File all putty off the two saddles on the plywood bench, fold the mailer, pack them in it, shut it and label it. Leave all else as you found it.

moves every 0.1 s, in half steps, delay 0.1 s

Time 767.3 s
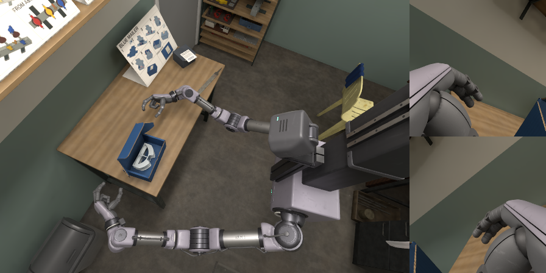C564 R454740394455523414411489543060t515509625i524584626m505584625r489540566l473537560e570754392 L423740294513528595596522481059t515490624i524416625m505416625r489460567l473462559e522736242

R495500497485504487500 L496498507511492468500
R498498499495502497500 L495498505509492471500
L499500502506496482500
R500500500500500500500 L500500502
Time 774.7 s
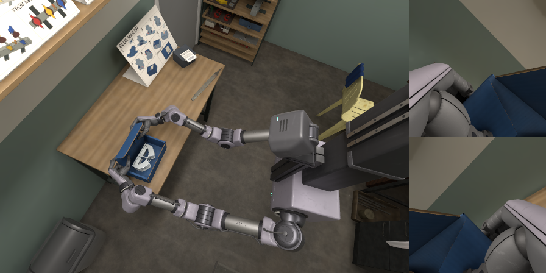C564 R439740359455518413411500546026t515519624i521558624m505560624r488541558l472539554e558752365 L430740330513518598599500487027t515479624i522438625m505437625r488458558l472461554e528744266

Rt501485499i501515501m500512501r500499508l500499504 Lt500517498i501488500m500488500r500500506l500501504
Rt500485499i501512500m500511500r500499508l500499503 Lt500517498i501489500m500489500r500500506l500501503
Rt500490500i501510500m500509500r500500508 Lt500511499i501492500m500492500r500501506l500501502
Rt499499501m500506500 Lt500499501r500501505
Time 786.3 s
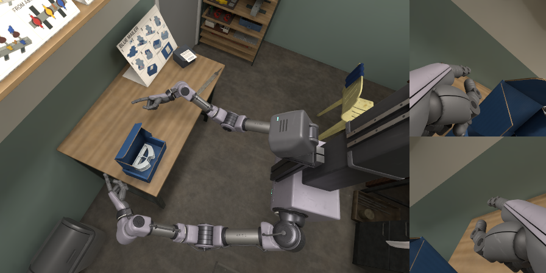C564 R454737389468536413406499534000t532578596i530643597m505540564r489537558l473536554e564748389 L442734303528526592596500471000t531417587i529363604m505472581r489462559l473464554e529749245

R507486496530482488500 L584446524486526503500i501495494m500498495
R506486499531482490500 L583448535486526503500i501495494m500498496
R506486500529482491500 L584452547488528503500i501495494m500498496
R508486498530482488500 L586458555488530501500i501495494m500497496
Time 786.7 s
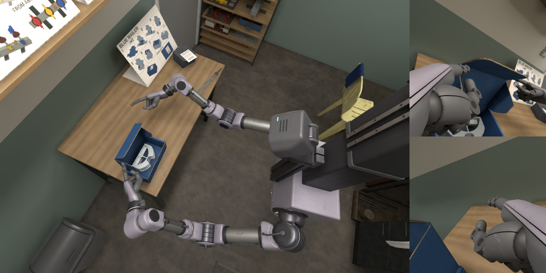C564 R456735389483557420402500521000t532578596i530643597m505540564r489537558l473536554e558739389 L461724309543536582589499454000t531417587i530360601m505469575r489462559l473464554e531752247

R507486496530482488500 L584466557488530501500i501495494m500497496
R507484496531480490500 L585472561490530500500i501495494m500497496
R507486496529480491500 L571482553492526500500i500497496m500497496
R507486494528482489500 L538490528i500500499m500497496
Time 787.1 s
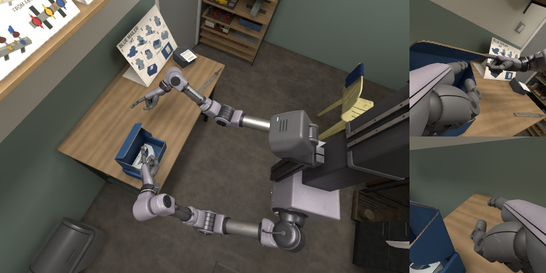C564 R458733388498574433400505507000t532578596i530643597m505540564r489537558l473536554e552728386 L480717321559543568577495437000t531417587i531355595m505466570r489462559l473464554e531751260

R508484492530482488500 L512496507498506500500i500501501m500497496
R508484490530480488500 Li500502502m500497497
R508486492528480489500 Lm500497498
R509484494530480488500
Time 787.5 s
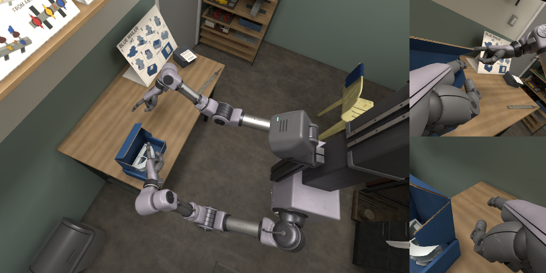C564 R460730388514587452401513495000t532578596i530643597m505540564r489537558l473536554e547716382 L483717323562544565574494433000t531417587i530356596m505461565r489462559l473464554e532750264

R509486494530482488500 Lm500499499
R508486492529482491500
R510488491529482491500
R509490494530482488500
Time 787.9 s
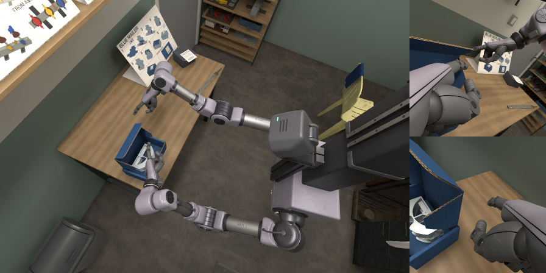C564 R463727387526593474404523485000t532578596i530643597m505540564r489537558l473536554e543705376 L483717323562544565574494433000t531417587i530357597m505460564r489462559l473464554e532750264

R502492485527484491500
R493496463514490497500
R484504444
R480504437
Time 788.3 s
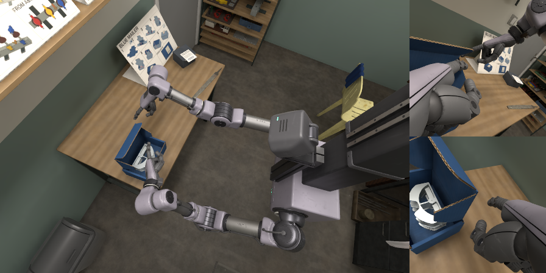C564 R463726382532594491407530480000t532578596i530643597m505540564r489537558l473536554e542697369 L483717323562544565574494433000t531417587i530357597m505460564r489462559l473464554e532750264

R483502449
R491500473
R496502493
hold
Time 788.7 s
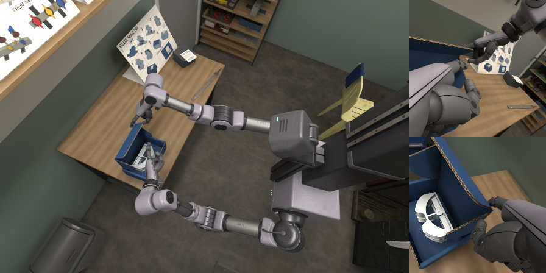C564 R460727373532594491407530480000t532578596i530643597m505540564r489537558l473536554e541695364 L483717323562544565574494433000t531417587i530357597m505460564r489462559l473464554e532750264

hold
R499500486502494501500
R498502474505486503500
R501502481507478504500
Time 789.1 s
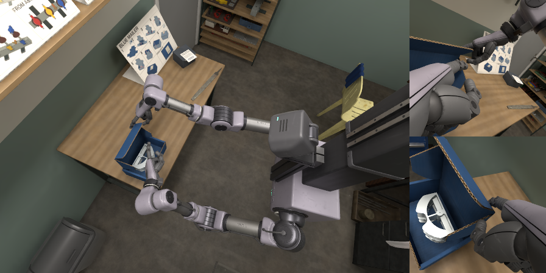C564 R460727371532595493407530477000t532578596i530643597m505540564r489537558l473536554e541695363 L483717323562544565574494433000t531417587i530357597m505460564r489462559l473464554e532750264

R503502497509472504500
R504502507510470506500
R502502510508468508500
R500506510508466508500
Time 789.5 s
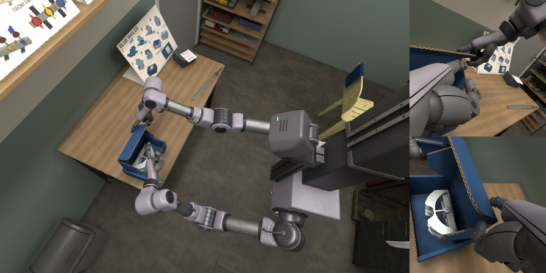C564 R460727371528596506413528460000t532578596i530643597m505540564r489537558l473536554e541696361 L483716323562544565574494433000t531417587i530357597m505460564r489462559l473464554e532750264

R499504511510466508500i500499501
R496504509509466510500
R496506507509466510500
R495508505509466510500
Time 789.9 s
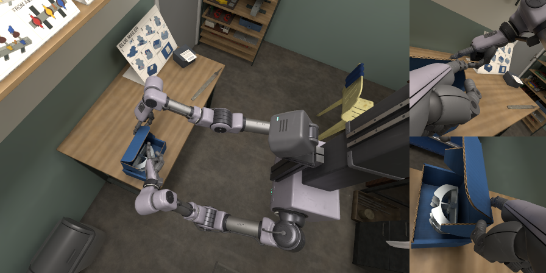C564 R459728374517597518424525440000t532578596i530643597m505540564r489537558l473536554e541698362 L483716323562544565574494433000t531417587i530357597m505460564r489462559l473464554e532750264

R495506503507466511500
R493506504505466511500
R492508502505466511500i500501500
R492508500505466511500i500501499
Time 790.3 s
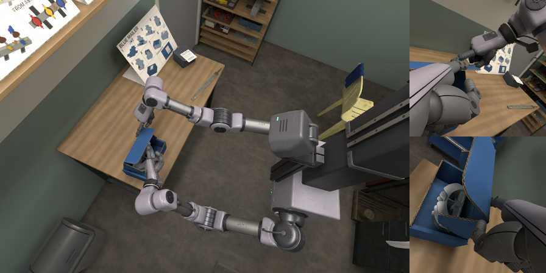C564 R457729375503597526439522424000t532578596i530643598m505540564r489537558l473536554e541699363 L483716323562544565574494433000t531417587i530357597m505460564r489462559l473464554e532750264

R491510498505466511500i500501498
R493508496509466510500
R496508491510468506500
R500506490507480502500i500501499
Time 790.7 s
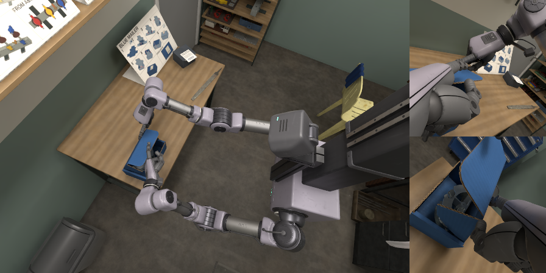C564 R454731375489595529458522412000t532578596i530643596m505540564r489537558l473536554e541699363 L483716323562544565574494433000t531417587i530357597m505460564r489462559l473464554e532750264

Ri500500501
Ri500498503
Ri500498504
Ri500498502 L500502500
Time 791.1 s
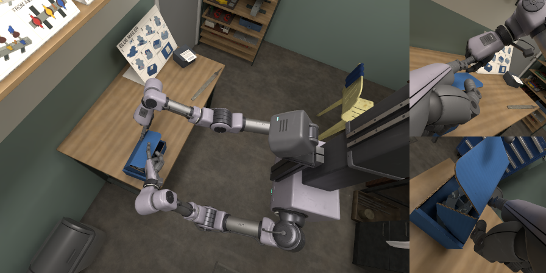C564 R454731374487594530463523410000t532578596i530643598m505540564r489537558l473536554e541698362 L483716323562544565574494433000t531417587i530357597m505460564r489462559l473464554e532750264

Ri500499501 L502516501
Ri501505494 L505532505500502498500
Ri501505494 L508540506
R502502501502498500500i501505494 L510540506500502500500
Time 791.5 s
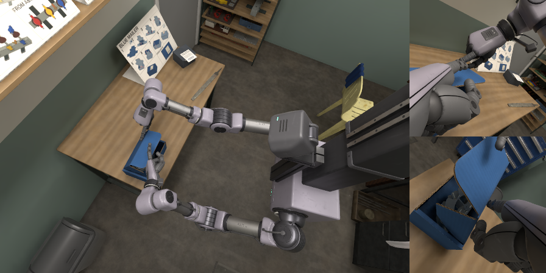C564 R454731374487594530463523410000t532578596i530642599m505540564r489537558l473536554e541698362 L484721324563543564574493433000t531417587i530357597m505460564r489462559l473464554e533752264

R505502497504496501500i501505494 L514538499502502501500
R510502491506492500500i501504493 L517536494505502503500
R512504489508488500500 L525544492505500505500
R508504492510486500500i501504493 L527548491505500505500
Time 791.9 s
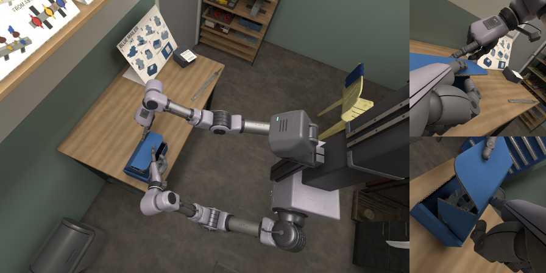C564 R455731374485593533466526410000t532578596i531646593m505540564r489537558l473536554e541702361 L487730324563543565573496432000t531417587i530357597m505460564r489462559l473464554e538758263

R507504494510488498500 L521546493505500503500i500500501
R505502495508488498500i501504493 L515542494505500503500
R503502495506490500500 L510540498505500505500
R503504495504492501500i501504493 L508540498505500503500
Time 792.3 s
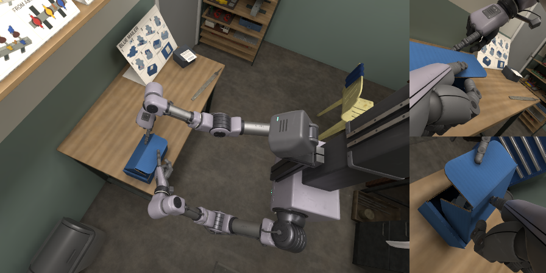C564 R456732372482591537475532409000t532578596i531648591m505540564r489537558l473536554e541704359 L491739322561543567573502432000t531417587i530356597m505460564r489462559l473464554e546766261

R503504495504492501500i501504493 L504536499505500503500i500497495
R501502498504494499500 L500532502503500503500i501496493
R500502500504496499500i500500499 L497532503503500503500
R500502500502496500500i500499501 L493530504505500503500i501495493
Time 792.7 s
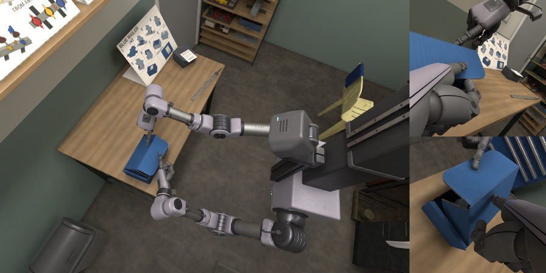C564 R457733372480590539479535409001t532578596i531650588m505540564r489537558l473536554e541705358 L492747323559542569573507432000t531417587i530355595m505460564r489462559l473464554e550770259

R501502498i500499502 L496518501502498501500
R502500500502498500500 L498506500i501496493
Ri500501498 Li501496493
Li501496493
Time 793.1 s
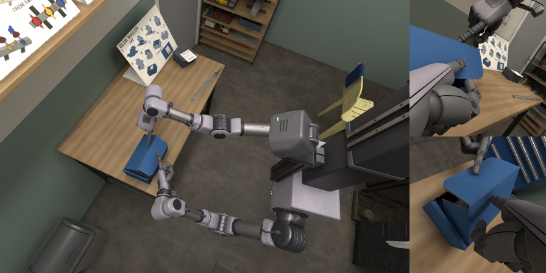C564 R457733372480590540480536409001t532578596i531648591m505540564r489537558l473536554e541705358 L491750323558542570573510433000t531417587i531353592m505460564r489462559l473464554e552771258

R502502500500500500500 L498502499500500498500i501496493
R507500496500504500500i500503496 L497508495500504500500
R515500494500508500500i501504493 L493514489502506501500i501496493
R511500493500506500500 L490516492
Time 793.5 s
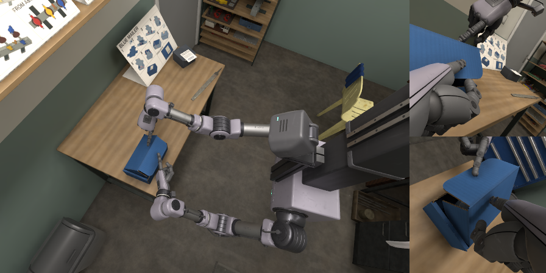C564 R458733371481590540478536409001t532578596i531648591m505540564r489537558l473536554e541707357 L491751322560542568571512431000t531417587i531352591m505460564r489462559l473464554e552771258

Ri500503494 L487518499502500501500
L485516506504498501500i501496493
R500500500502498500500 L483514506504498501500
L484512504502498501500
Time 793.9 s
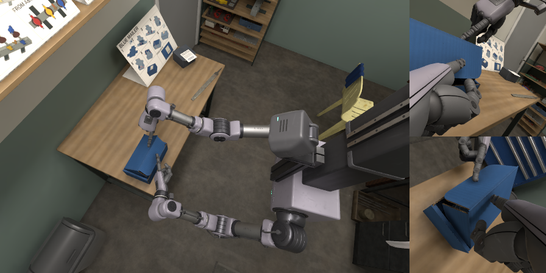C564 R459733371482590540476536410001t532578596i531649589m505540564r489537558l473536554e541710356 L489755322559541569570516431000t531417587i531351589m505460564r489462559l473464554e551771256

R501502498502496500500i500502496 L484510504502498501500i500497495
Ri500502497 L485510506502498501500i500498496
R501502498502496500500 L485508506502498501500i500499498
Ri500501498 L491504504502498500500i500499498
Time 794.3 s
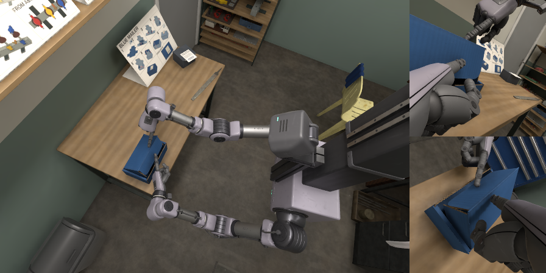C564 R459733370481589541477537410001t532578596i531650589m505540564r489537558l473536554e541711356 L486758323558541570570519431000t531417587i531352591m505460564r489462559l473464554e550770256

R500502498i500498503 Li500497495
Ri499494508 Li501496493
Ri499489514
Ri499489514 L497498503
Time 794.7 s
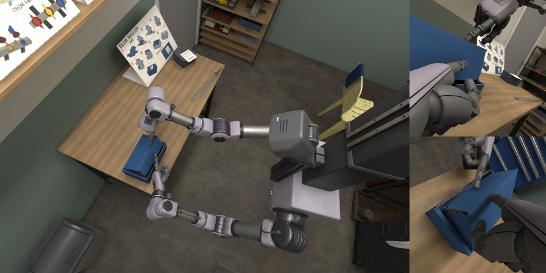C564 R459733370481589541478536409001t532578596i531648591m505540564r489537558l473536554e541710356 L485758324558540571570520432000t531417587i531354593m505460564r489462559l473464554e550770256

R495504503504494501500i498488513 L495500505500498500500
R491506504506490500500i499489510 L492500508502496500500i501496493
R494506501506490500500i499495505 L494504508502496501500
R500506498506490500500i500501498 L497506503503498503500
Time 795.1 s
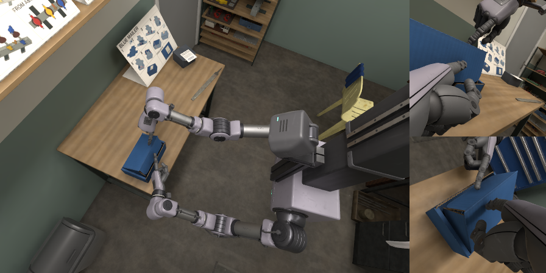C564 R458733370479589541482538409000t532578596i529636604m505540564r489537558l473536554e541709356 L484759325557540572571521433000t531417587i531354594m505460564r489462559l473464554e550770257

R503510497i501509490 L500510500505498503500i501496493
R505512497502494500500i501511488 L500510500505498503500
R507514496498496500500i501512486 L502510500505500503500
R508516498498496500500i501510487 L502510500505500503500
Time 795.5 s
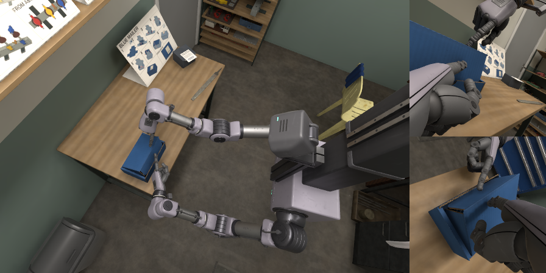C564 R458735370476588541485539409000t532578596i530644596m505540564r489537558l473536554e541710355 L485761325555539574571525434000t531417587i531354594m505460564r489462559l473464554e551771257

R508518498498496500500 L502514500505498505500
R506516499498498499500i500500499 L502514500505498505500
R504512499i499492511 L502508500
R502504500500498500500i499489514 Li501496493
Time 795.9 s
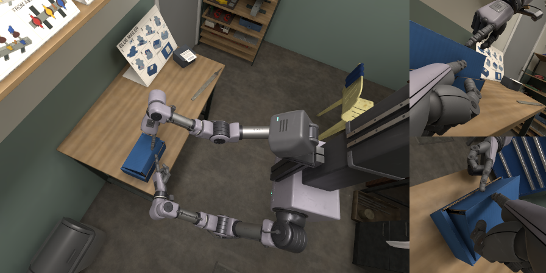C564 R460738369476589538487536408002t532578596i531651586m505540564r489537558l473536554e542715356 L485764325553538575570530435000t531417587i531353592m505460564r489462559l473464554e553772256

Ri499489514
Ri498488513
Ri499490511
hold
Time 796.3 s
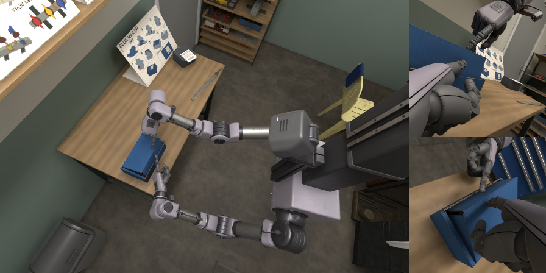C564 R460738369476589538487535407000t532578596i530640600m505540564r489537558l473536554e542716356 L485764325553538575570530435000t531417587i531353592m505460564r489462559l473464554e553772256

Ri500498502
R499504504i500504496
R496510507502502500500i501508491 L500498500
R496516509500502500500i501508490 L505496497
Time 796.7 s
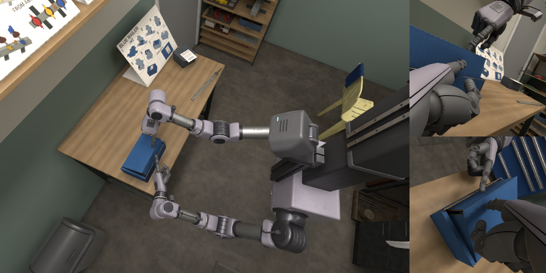C564 R460739369476589538487535407000t532578596i530640601m505540564r489537558l473536554e542716356 L485764325553538575570530435000t531417587i531353592m505460564r489462559l473464554e553772256

R501522504498500500500 L513490486
R506526499496498501500i501504493 L521486478i500498497
R507530496496496501500i500500498 L524486473i500501502
R506528499496496501500i500497503 L525484475i500503504
